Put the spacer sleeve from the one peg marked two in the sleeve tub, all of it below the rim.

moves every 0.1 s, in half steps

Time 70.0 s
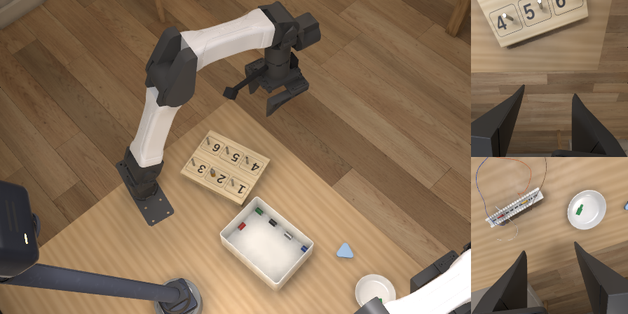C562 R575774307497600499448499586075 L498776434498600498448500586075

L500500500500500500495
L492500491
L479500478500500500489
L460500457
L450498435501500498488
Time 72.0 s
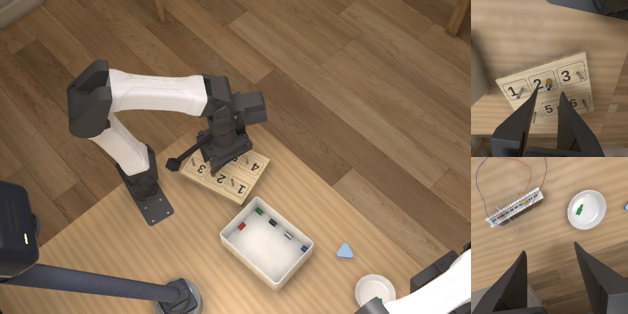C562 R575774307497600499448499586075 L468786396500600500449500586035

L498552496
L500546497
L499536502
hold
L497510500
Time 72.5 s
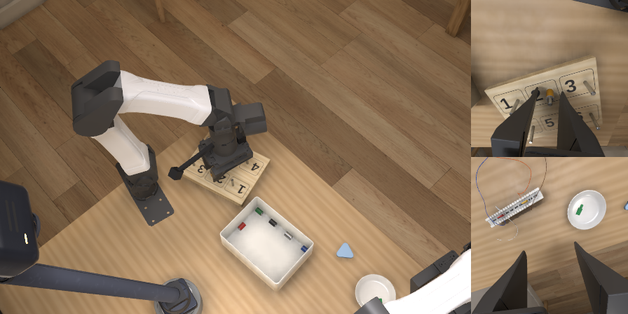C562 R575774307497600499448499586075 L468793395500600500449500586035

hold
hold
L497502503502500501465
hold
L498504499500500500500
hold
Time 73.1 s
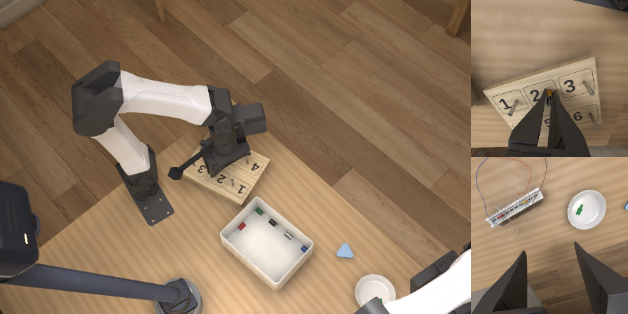C562 R575774307497600499448499586075 L468794396500600500448500586011

L499502502
L499494502
L500482500
L501464498
L503450500
L502444501
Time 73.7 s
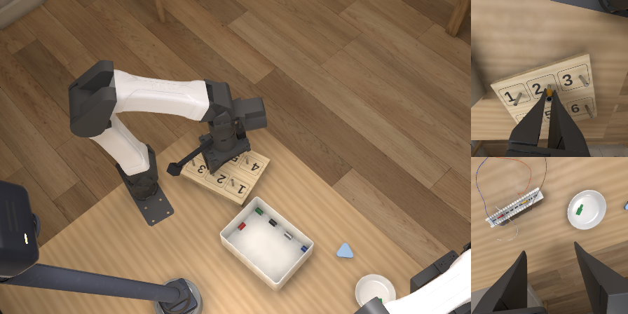C562 R575774307497600499448499586075 L468787396500600500449500586011

L500444500
L500462497
L501480498
hold
hold
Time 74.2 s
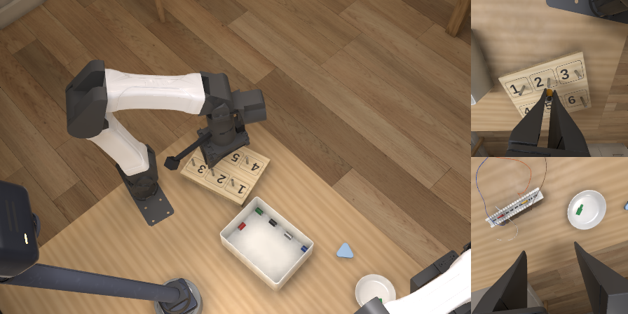C562 R575774307497600499448499586075 L468781395500600500448500586011

L509488486501496498500
L519478471501494498500
L532470449501490498500
L542468428500488500500
L550478409500486500500
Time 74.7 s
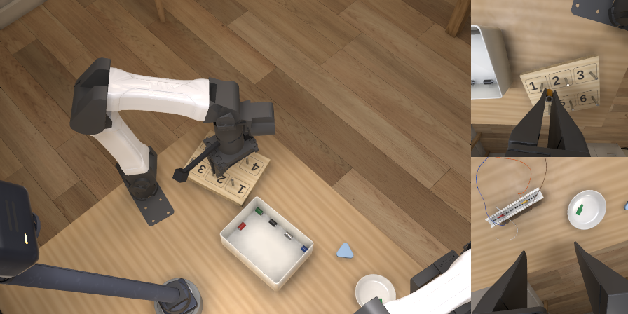C562 R575774307497600499448499586075 L474776385501600501443500582011

L553488401500486500500
L554498397500486500500
L557502394500486500500
L559502391500486500500
L555504393500488500500
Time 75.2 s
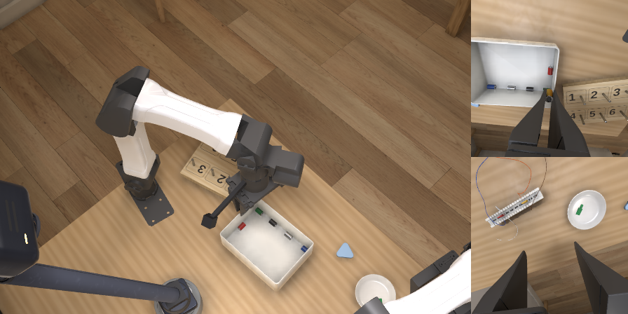C562 R575774307497600499448499586075 L488776360501600500434501575011

L551526404500488500500
L544552419502486501500
L529576449502486501500
L516582474500488500500
L506574492500492500500
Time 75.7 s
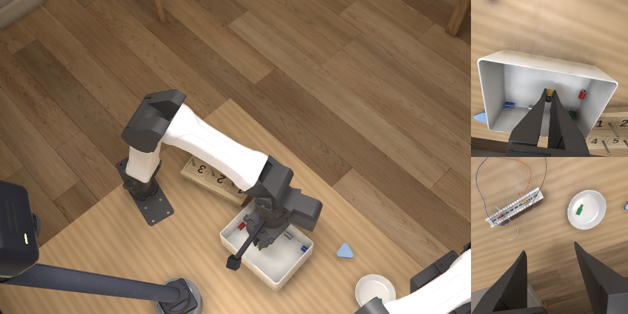C562 R575774307497600499448499586075 L496789347501600500426501567011

L501564498
L502550501
L497538500
L497522500
hold
L499510504
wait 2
L499506502
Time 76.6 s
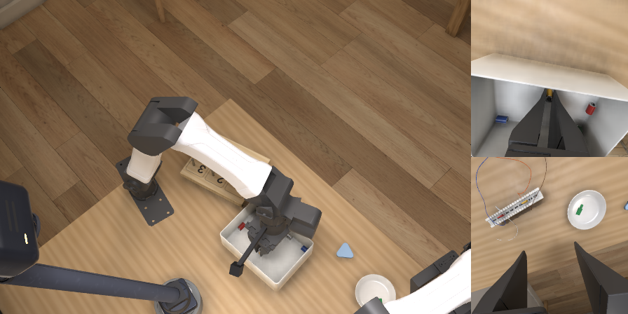C562 R575774307497600499448499586075 L496797347501600500426501567011

L499502502502500501516
hold
hold
hold
L502500501500500500500
L502486501
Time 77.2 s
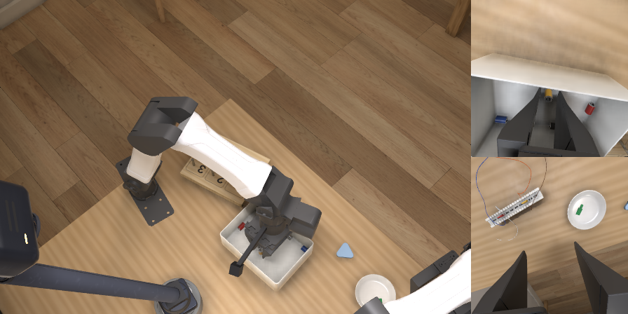C562 R575774307497600499448499586075 L496797347500600500426500567027

L501466498
L503436497
L504412498
L503398500
L500398500500500497540
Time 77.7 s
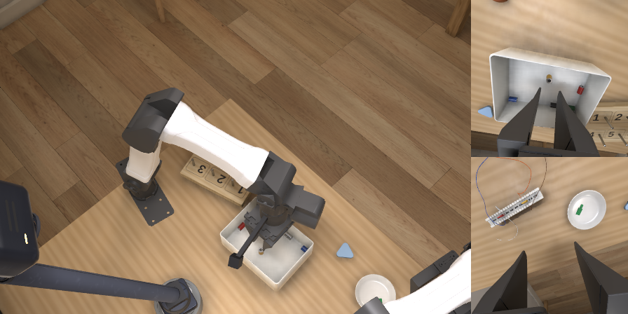C562 R575774307497600499448499586075 L496781347500600500426500567027

L498416499500500500540
L500436500500500500540
L500462500500500500525
hold
hold
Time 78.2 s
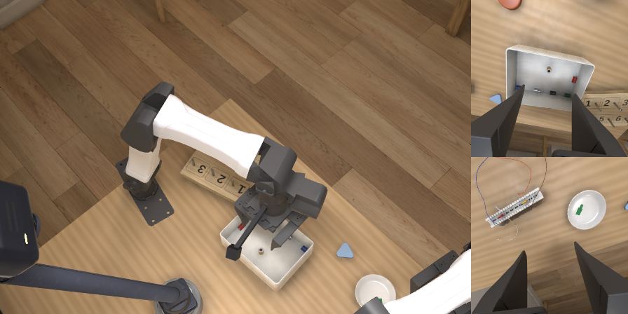C562 R575774307497600499448499586075 L496770347500600500426500567075

hold
hold
hold
hold
hold
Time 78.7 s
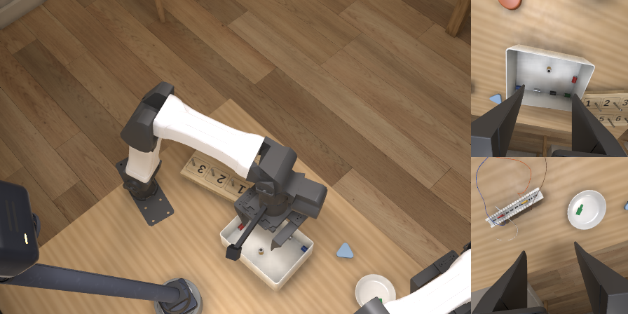C562 R575774307497600499448499586075 L496770347500600500426500567075

hold
hold
hold
hold
hold
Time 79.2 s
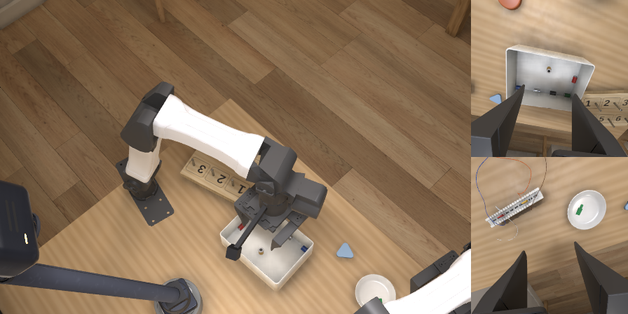C562 R575774307497600499448499586075 L496770347500600500426500567075

done
